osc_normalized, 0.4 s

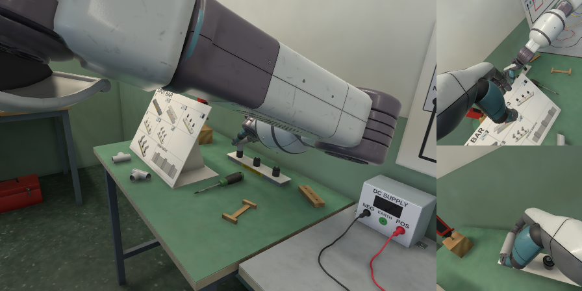R 873 -37 91, 23 70 -68, 94 -33 -2, 32, tips 23 22 153, 22 93 154, 9 56 78. L 650 126 334, 0 0 -100, -64 77 0, 54, tips 21 -20 153, 30 -95 155, 6 -95 155. Base. Camera -121 -499 496, 81 46 -37, 51 -86 4

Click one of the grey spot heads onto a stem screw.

[-0.005, 0.004, -0.055, 0.000, 0.000, 0.000, 0.71, -0.004, 0.006, 0.000, 0.008, -0.007, -0.001, 0.000, 0.000, 0.000, 0.000, 0.000, 0.000, 0.000, 0.000, 0.000, 0.08, 0.000, 0.000, 0.000, 0.000, 0.000, 0.000, 0.000, 0.000, 0.000, 0.000, 0.000, 0.000]
